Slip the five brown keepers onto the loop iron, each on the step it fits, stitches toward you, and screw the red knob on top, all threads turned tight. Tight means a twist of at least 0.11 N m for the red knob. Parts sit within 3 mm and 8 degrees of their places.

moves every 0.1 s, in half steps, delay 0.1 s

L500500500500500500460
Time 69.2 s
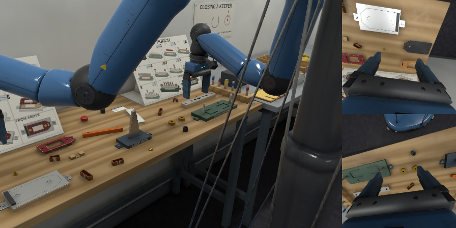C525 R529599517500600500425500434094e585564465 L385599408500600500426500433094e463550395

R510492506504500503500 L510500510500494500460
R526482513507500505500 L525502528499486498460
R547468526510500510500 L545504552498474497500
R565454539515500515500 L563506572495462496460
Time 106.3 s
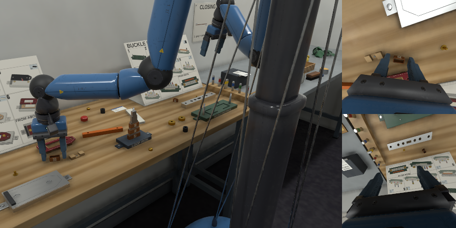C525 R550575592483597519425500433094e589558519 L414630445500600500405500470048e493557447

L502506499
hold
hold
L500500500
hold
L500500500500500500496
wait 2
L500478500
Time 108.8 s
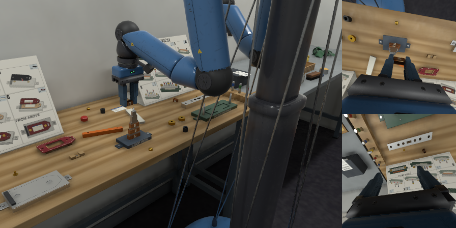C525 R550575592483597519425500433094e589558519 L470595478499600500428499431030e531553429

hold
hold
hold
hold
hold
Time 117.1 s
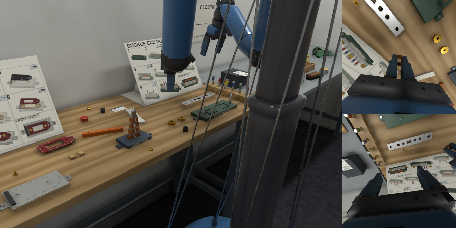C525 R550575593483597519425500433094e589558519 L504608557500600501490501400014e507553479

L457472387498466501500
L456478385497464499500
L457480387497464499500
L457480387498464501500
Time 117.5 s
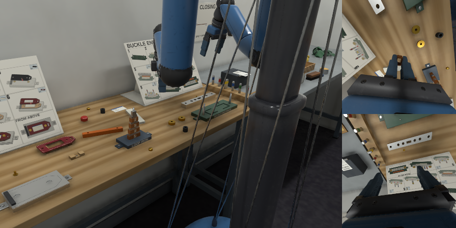C525 R550575592483597519425500433094e589558519 L495603532501600501517501401014e507558457

L455480387498462501500
L455478387498462501500
L455476387498462501500
L453478387498462501500
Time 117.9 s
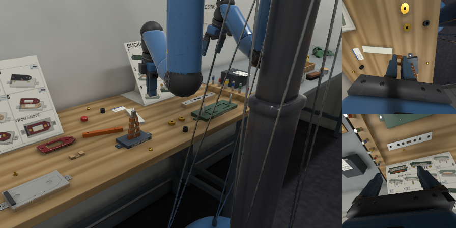C525 R550575592483597519425500433094e589558519 L485598508501600501543501410014e512557437

L451486392497462502500
L453494400497464502500
L462502425498472501500
L473506451498480501500
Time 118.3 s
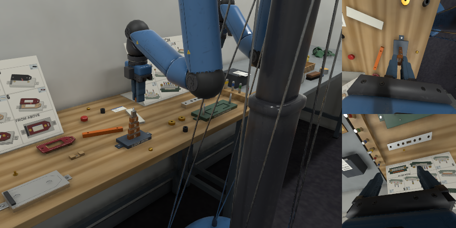C525 R550575592483597519425500433094e589558519 L475595484501600501567500426014e528553427

L485506474
L495504491498496501500
hold
hold
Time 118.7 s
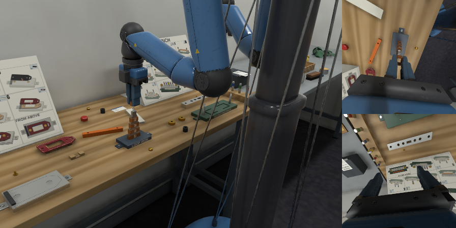C525 R550575592483597519425500433094e589558519 L473596481500600500571500430014e530553427

hold
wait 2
L500508500
L500516500500502500500
L500520500
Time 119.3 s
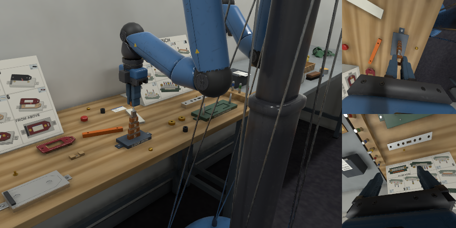C525 R550575592483597519425500433094e589558519 L473597481500600500571500430014e530553427

L500520500
L500522500
L500522500
L500520500
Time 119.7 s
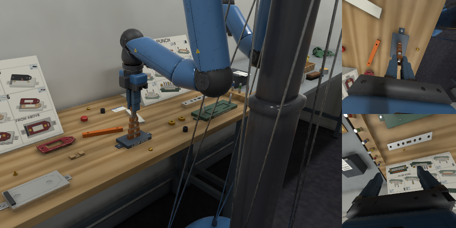C525 R550575592483597519425500433094e589558519 L473602481500600500570500429014e531553427

L500518500
L500512500
hold
hold
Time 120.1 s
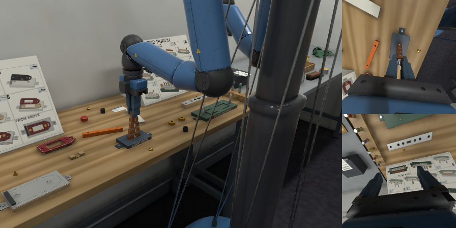C525 R550575592483597519425500433094e589558519 L473605481500600500570500429014e531553426

L500500500500500500511
hold
hold
hold
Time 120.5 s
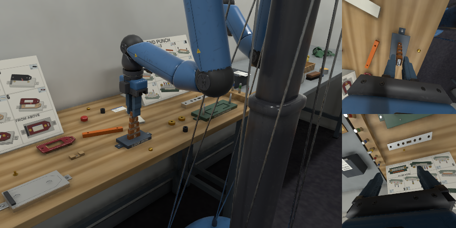C525 R550575592483597519425500433094e589558519 L473605481500600500570500429025e531553426

hold
hold
L500476500
L498456501500500500520
L490458506500498500500
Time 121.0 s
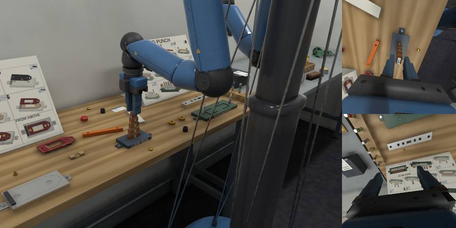C525 R550575592483597519425500433094e589558519 L473602481500600500570500429025e531553427

L475470516
L451488535500496500500
L428506552500492500500
L414522560500492500500
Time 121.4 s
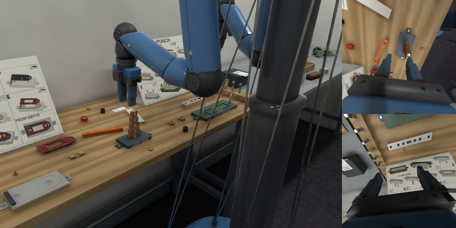C525 R550575592483597519425500433094e589558519 L465597486500600501572500431045e525555433

L410532560500492500500
L410538557500492500500
L410542557500490500500
L412544556501490502500
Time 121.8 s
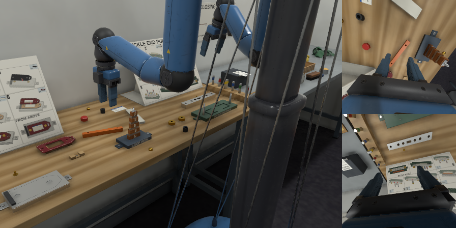C525 R550575593483597519425500433094e589558519 L445605499501600500577499436045e508558448

L412544556501492502500
L416542554501492502500
L422540548501492502500
L439532539501494502500
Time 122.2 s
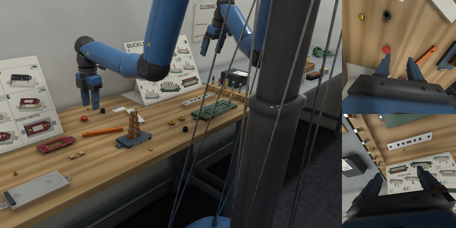C525 R550575592483597519425500433094e589558519 L426614511501600500581499441045e491556461

L460520527501496502500
L482510512
hold
hold
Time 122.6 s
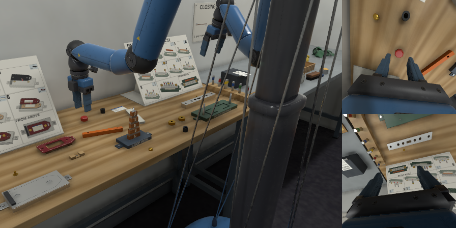C525 R550575593483597519425500433094e589558519 L418619516500600500583500444045e481552468

hold
hold
L498500501
hold
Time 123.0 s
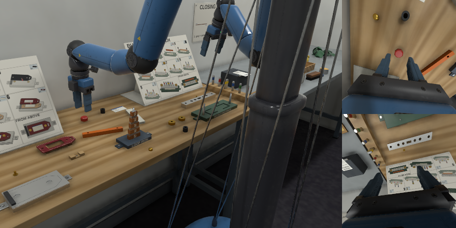C525 R550575592483597519425500433094e589558519 L418618516500600500582500443045e482552468

hold
hold
L500520500500498500500
L500542500500496500500
L500546500500496500500
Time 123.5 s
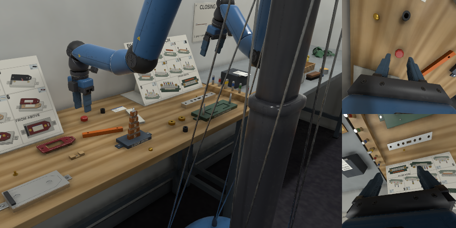C525 R550575592483597519425500433094e589558519 L418620516500600500583500444045e481552468

L498542501
L500530500
L500518500501500502479
L500510500
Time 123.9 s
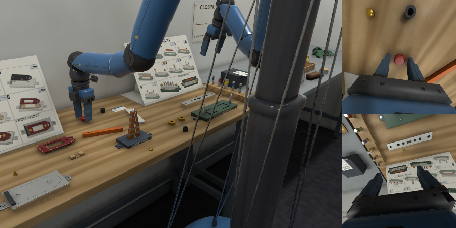C525 R550575593483597519425500433094e589558519 L418629516500600500584500445045e480551469

L502504499500500500500
L500502500
hold
hold
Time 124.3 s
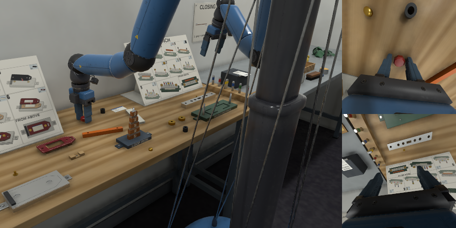C525 R550575592483597519425500433094e589558519 L418631516500600500584500445029e479551469

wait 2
L500498500500500500495
hold
L500500500
hold
L500486500
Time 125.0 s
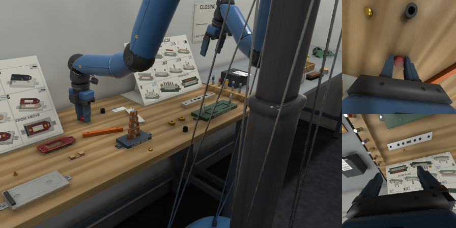C525 R550575592483597519425500433094e589558519 L418631516500600500584500445029e479551469

L502466499
L513448490500494500500
L530436481500484500500
L549434468500474500500
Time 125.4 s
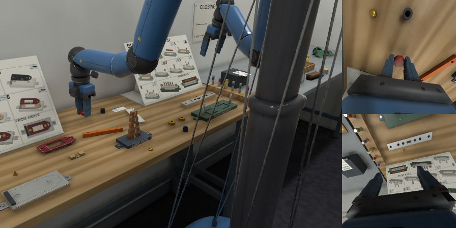C525 R550575593483597519425500433094e589558519 L419622515500600501586501448029e482552467

L562438459499464498500
L574444452499458498500
L581448448499456498500
L586450445501454497500
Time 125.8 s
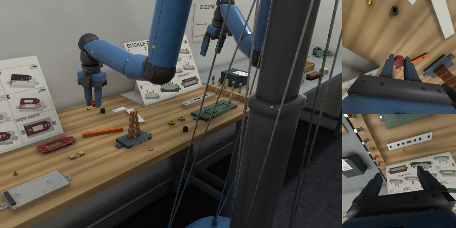C525 R550575592483597519425500433094e589558519 L436607504499600501597501478029e499557455

L590454443501450497500
L590458440502448499500
L590460440500448500500
L590468443499450498500
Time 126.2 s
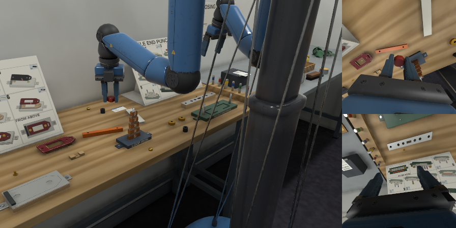C525 R550575592483597519425500433094e589558519 L453599493499600502599501511029e512558445

L587482442498450497500
L572494453498458497500
L550502467497470499500
L528506480497482499500
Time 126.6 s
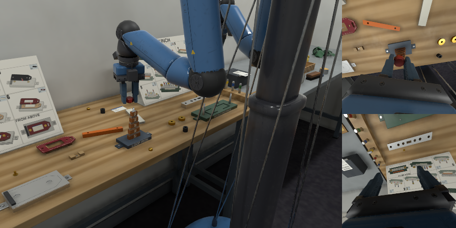C525 R550575592483597519425500433094e589558519 L470595483499600501590500543029e527555431

L511504491
hold
hold
hold
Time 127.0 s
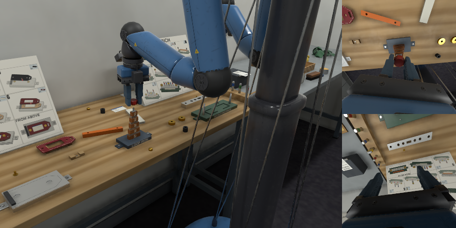C525 R550575593483597519425500433094e589558519 L473596481500600500588500548029e530553427

hold
hold
hold
hold
L500502500
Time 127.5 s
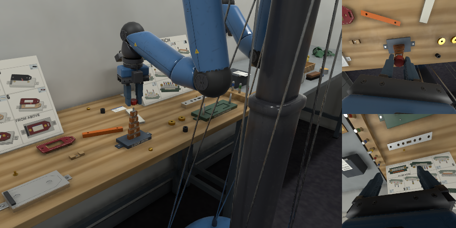C525 R550575592483597519425500433094e589558519 L473596481500600500588500548029e530553427

L501506497
L503510496
L502510499
L502510499
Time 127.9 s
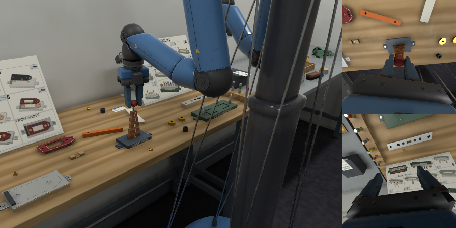C525 R550575592483597519425500433094e589558519 L473598480500600500588500548029e531553427

L500510500
L500510500
L500510500
L500508500
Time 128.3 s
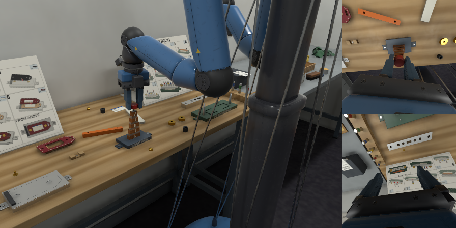C525 R550575592483597519425500433094e589558519 L473600480500600500588500548029e531553426

hold
hold
L500500500500524500500
L500500500500552500500
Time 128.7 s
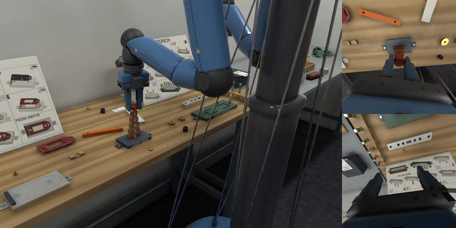C525 R550575592483597519425500433094e589558519 L473601481500600500589500546029e531553426

L502500499500580500500
L502500499500602500500
L502500499500612500500
L502500499500616500500
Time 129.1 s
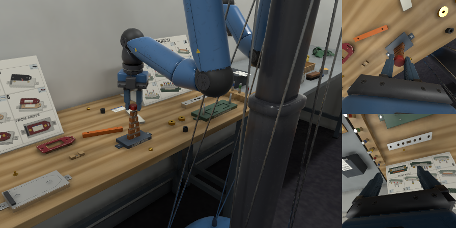C525 R550575592483597519425500433094e589558519 L473601481500600500598500482029e531553426

L502500499500616500500
L503500498500614500500
L503500498500614500500
L503500498500614500500
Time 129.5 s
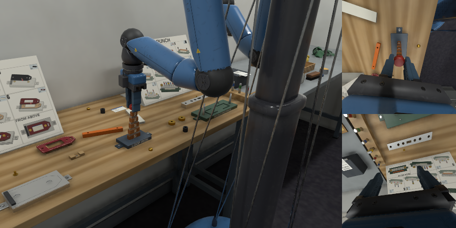C525 R550575593483597519425500433094e589558519 L472601481500600500549501413029e531553427

L505500497500614500500
L505500497500614500500
L505500497499616498500
L504500495497616499500
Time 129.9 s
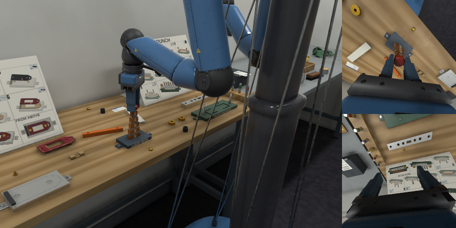C525 R550575593483597519425500433094e589558519 L472601481500600501454500411029e531553426

L504500495498614501500
L504500495498614501500
L503502494497614499500
L503502494497614499500
